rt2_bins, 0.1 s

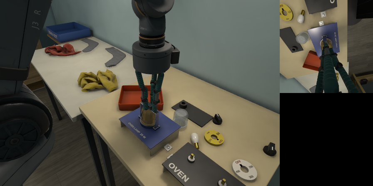R 525 127 130, 1 0 -100, -87 -50 -1, 18. Camera 235 -182 474, 51 64 -58, 77 -63 -2

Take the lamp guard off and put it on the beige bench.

0 128 128 129 128 128 128 237
